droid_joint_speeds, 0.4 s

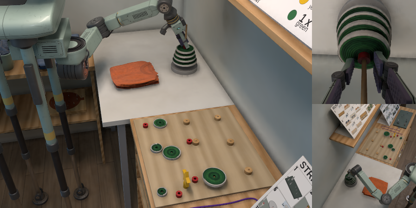R joints -80 90 68 97 100 88 155, 759 301 952, 45 8 -89, -17 99 0, 34. Torso joints 604. Base. Camera 450 -1233 1728, 8 80 -60, 99 -10 0

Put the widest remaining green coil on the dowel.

[-0.13, 0.02, -0.07, 0.18, -0.08, 0.07, -0.05, 0.72, 0.000, 0.000, 0.000, 0.000]
